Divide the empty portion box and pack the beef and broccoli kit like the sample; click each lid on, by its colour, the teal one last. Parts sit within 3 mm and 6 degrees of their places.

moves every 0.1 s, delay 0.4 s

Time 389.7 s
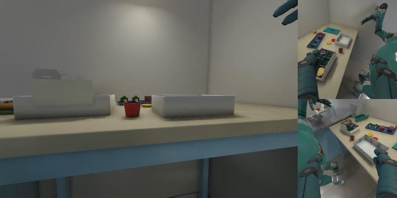C503 R560464282419553525537513592126t500425646i512574647m488574647e633498242 L438453282583544534542490410126t500575645i512426647m488426647e359474211 E507504

hold
R500498500e502496496 L500498500e499502504
R500492499e504486490 L500492499e497503511
R500484498501500500500e505476485 L500484499501500500500e496500515
R500477499e505469485 L499477499e496493516
R500472499e504465487 L499473498501500500500e497488517
R500473499500500500500e503466489 L500473499e498485513
R500479499501500500500e501475491 L500480499e499485507
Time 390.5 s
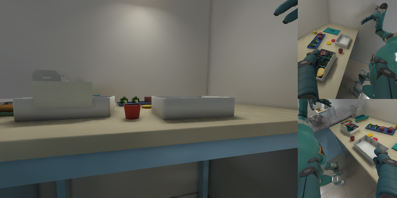C503 R560461282419553525537513592126t500425646i512574647m488574647e635494239 L438451281583544534542491410126t500575645i512426647m488426647e358475215 E507504

R500482499e500479492 L500483499e499486504
R499480499e500476492 L500480499501500500500e499484504
R499480499e500476492 L500480499e499483503
R500482499e499478492 L500482499e499484501
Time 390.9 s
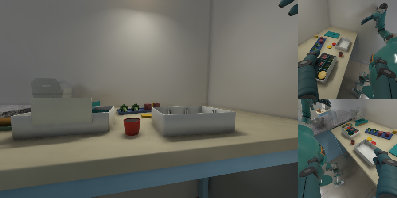C503 R560458280419553525536512592126t500425646i512574647m488574647e637488233 L438448279583544535543492410126t500575645i512426647m488426647e358477218 E507504

R500482499501500500500e499478491 L500482499e499483500
R500483500e499478491 L500483500e499483500
R500485500e498479491 L500484500500500500500e499484500
R500484500e498477490 L500483500e499483500
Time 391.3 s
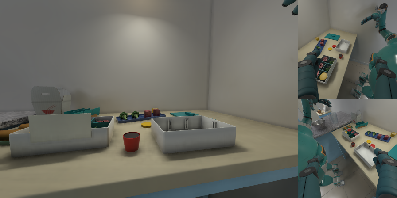C504 R565458280419553524535512593126t500425646i512574647m488574647e643487231 L443448276582543537544492410126t500575645i512426647m488426647e363479216 E507504

R500486502499500500500e497477490 L501486502499500500500e499483501
R500493504498500500500e496481489 L501492504498500500500e499484499
R500499505498500500500e497489492 L501498505498500500500e500492501
R500504503 L500503504e501498503
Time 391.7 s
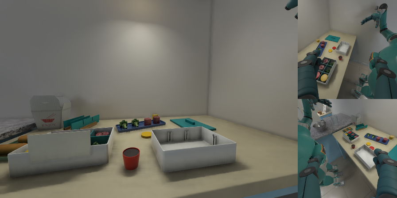C504 R559461278419553524535511593126t500425646i512574647m488574647e636488226 L437451275582543537544493410126t500575645i512426647m488426647e357482215 E507504

R501504502 Le501502504
hold
hold
hold
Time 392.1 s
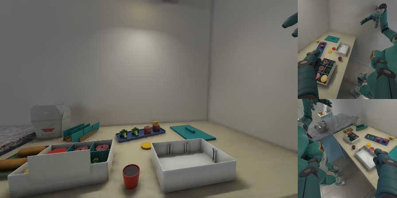C503 R559471276419553525537514592126t500425646i512574647m488574647e633494216 L437461277583544533541490409126t500575645i512426647m488426647e355489218 E507504

B502503505
B505508514
B508514526
B512520537
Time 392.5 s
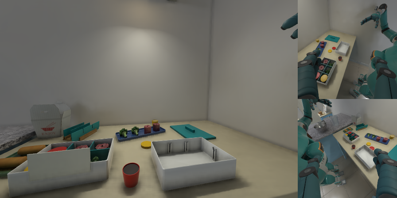C504 R559469280418553523534513593126t500425646i512574647m488574647e635492223 L437459276582544536544490411126t500575645i512426647m488426647e357488215 E507504

B515526546
B517531554
B519534560
B520536563
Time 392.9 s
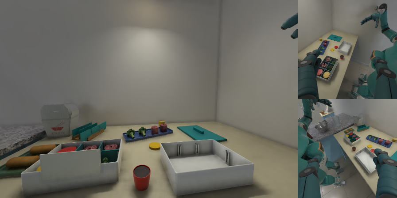C504 R554469283418553521532513594126t500425646i512574647m488574647e631492228 L432459277581544538546490412126t500575645i512426647m488426647e353488215 E507504

B520537565
B520536564
L500499499 B519535563
B518533559
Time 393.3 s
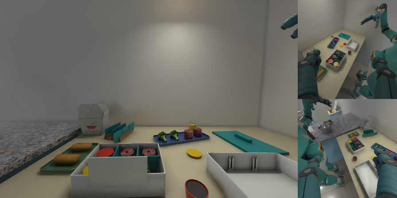C504 R552470285418553519530513594126t500425646i512574647m488574647e630493232 L430459277581544539548490413126t500575645i512426647m488426647e352488213 E507504

B516529552
B514525543
B511520535
B508513525
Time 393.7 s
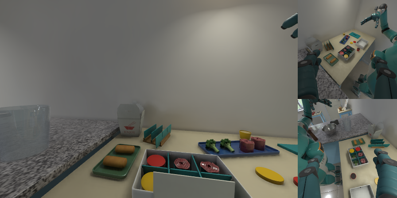C504 R554466279418553520532513594126t500425646i512574647m488574647e631488224 L432455272581544538547490412126t500575645i512426647m488426647e353484208 E507504

B504507513
hold
hold
hold
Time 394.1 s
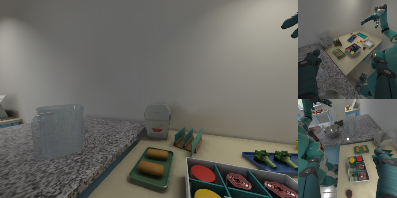C505 R555469280419554522534513593126t500425646i512574647m488574647e631492223 L433459277582544536544490411126t500575645i512426647m488426647e353488216 E507504

hold
hold
hold
hold
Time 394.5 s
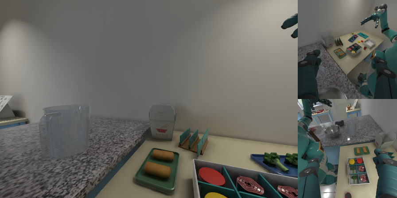C504 R554471277419553523535513593126t500425646i512574647m488574647e630494220 L433461275582544536544490411126t500575645i512426647m488426647e352490214 E507504

E498501
E483504
E455512
R500500500 E420521
E389529
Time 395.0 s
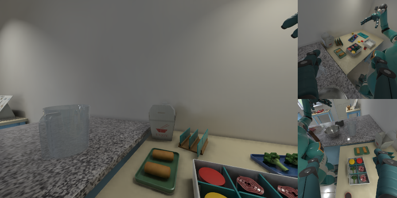C504 R554471278419553523535513593126t500425646i512574647m488574647e630494220 L432461275582544536544490411126t500575645i512426647m488426647e352490214 E506504

E370534
E366535
E378532
E404525
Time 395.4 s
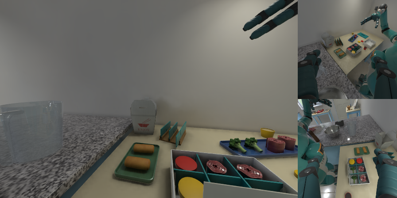C507 R549468286416553512522513597126t500425646i512574647m488574647e632491240 L429457267577544547556490418126t500575645i512426647m488426647e357487195 E491508

E439515
hold
hold
hold
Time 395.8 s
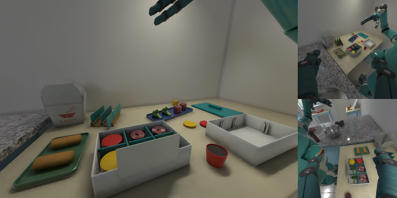C514 R512464305423553465467513594126t500425646i512574647m488574647e607487310 L421453225540544580591490459126t500575645i512426647m488426647e398482127 E460516

hold
hold
hold
R498502501500502499500t500503500i500497500m500497500
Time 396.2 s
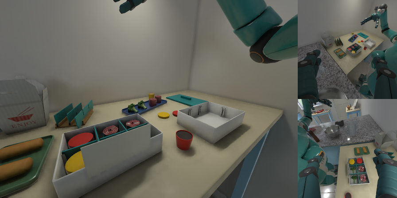C517 R492459306432553450449513585126t500425646i512574647m488574647e584482330 L419448209523544587597490479126t500575645i512426647m488426647e416477108 E454517

R495505503500504498500t500512500i500489500m500489500
R492508505499507497500i500489500m500489500
R490511506499509496500t500510499i500489499m500489499
R487514508499511495500t500507499i500490499m500490499
R485515509499513494500t500506500i500489500m500489500
R484515510499514494500t500506500i500488500m500488500
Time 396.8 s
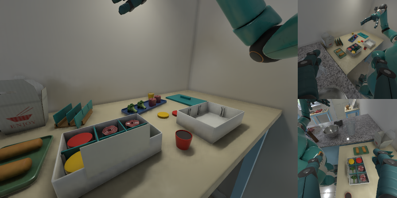C517 R490460307431555453452514587116t500433646i512566647m488566647e584481330 L419448208523544587597490479126t500575645i512426647m488426647e417477107 E454517

R484516510499514494500t500506500i500488500m500488500
R484516509499514494500t500507500i500488500m500488500
R484516509499514494500t500508500i500488500m500488500
R484516509499514494500t500509500i500488500m500488500
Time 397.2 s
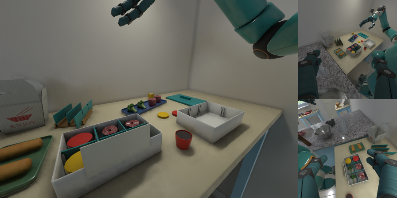C517 R484467311428560464469519593093t500442646i512553647m488553647e586477330 L419448208523544587597490479126t500575645i512426647m488426647e417477108 E454517

R484516509499514494500t500509500i500488500m500488500
R484515510499514494500t500509500i500488500m500488500
R484515510498513495500t500510500i500488500m500488500
R484516510499513495500t500512500i500488500m500488500
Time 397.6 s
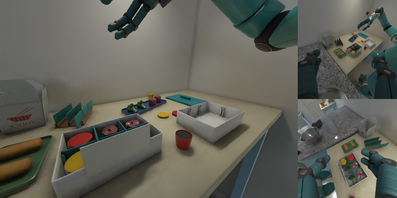C517 R478474316428566478491523597070t500451646i512538647m488538647e584472331 L419448208523544587597490479126t500575645i512426647m488426647e417477108 E454517

R483516509499514494500t500512500i500488500m500488500
R483515509499514494500t500512500i500495500m500495500
R483515509499514494500t500512500i500495500m500495500
R484516510499514494500t500512500i500497500m500497500
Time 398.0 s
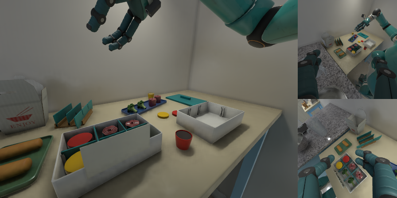C517 R471481320431572491513525596044t500463646i512524647m488524647e577471333 L419448208523544587597490479126t500575645i512426647m488426647e417477108 E454517

R484516510499514494500t500502499i500497499m500497499
R484516510499513494500t500508497i500491497m500491497
R483515509499513494500t500502500i500499500m500499500
R483516510499514494500t500509497i500495498m500495498
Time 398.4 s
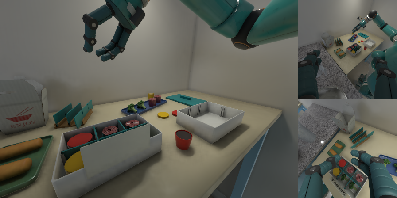C517 R464488325437578503535524591020t500478646i512515647m488515647e566472336 L419448208523544587597490479126t500575645i512426647m488426647e417477108 E454517

R483516510499514494500t500514494i500491496m500491496
R484516510499514494500t500498501i500502501m500502501
R483516510499513494500t500500501i500500501m500500501
R483516510499513494500t500494504i500508503m500508503
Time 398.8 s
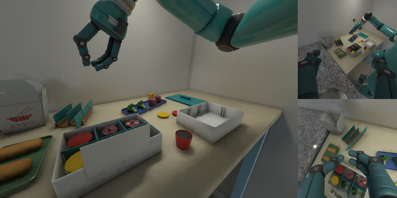C517 R457495330446583513554522581009t500484644i512510646m488510646e554473337 L419448208523544587597490479126t500575645i512426647m488426647e417477108 E454517

R483516510499514494500t500497502
R483516510499514494500
R483516510499514494500
R483516510499514494500
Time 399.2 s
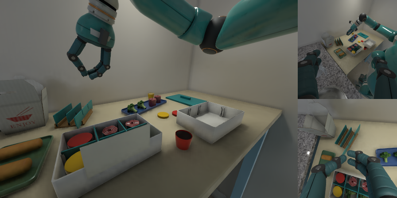C517 R450502334458588521571517568003t500489643i512508645m488508645e542475337 L419448208523544587597490479126t500575645i512426647m488426647e417477108 E454517

R482516510499513494500
R482517510499513494500
R483517511499513494500
R485518509499512495500
